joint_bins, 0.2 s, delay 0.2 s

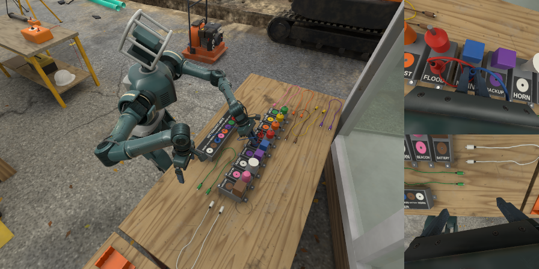R joints 132 75 -111 96 -78 108 -159, 399 -442 235, 0 0 -100, 0 -100 0, 110. L joints 83 -2 -86 59 54 -67 52, 640 -81 81, 57 -13 -81, -24 -97 -2, 13. Torso joints 370. Base. Camera 644 -887 988, -24 63 -74, 95 31 -4

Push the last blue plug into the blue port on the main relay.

128 128 128 128 128 128 128 255 129 129 129 129 129 127 127 1 128 128 128 128
